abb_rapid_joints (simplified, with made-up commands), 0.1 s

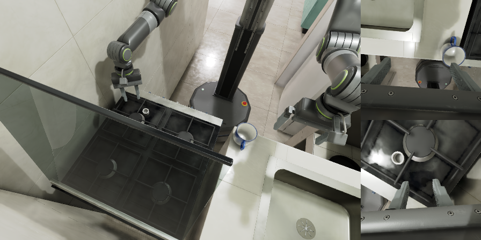R joints 32 23 52 30 -76 -45, 615 -367 64, 17 13 -98, 61 -80 0, 43. L joints 48 11 68 13 -115 8, 641 234 253, 0 0 -100, 0 -100 0, 110. Torso joints 917. Camera 1006 -5 748, -47 -16 -87, -38 92 4
T_ROB_R: MoveAbsJ [31.7,22.7,52.0,30.2,-76.3,-45.1], v10, fine, tool0;
T_ROB_R: g_MoveTo 43.1;
T_ROB_L: MoveAbsJ [47.9,11.1,68.2,13.4,-114.8,8.2], v10, fine, tool0;
T_ROB_L: g_MoveTo 110.0;
Set_torso [916.6];

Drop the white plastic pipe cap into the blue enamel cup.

T_ROB_R: MoveAbsJ [31.8,22.6,52.2,30.1,-76.7,-46.2], v10, fine, tool0;
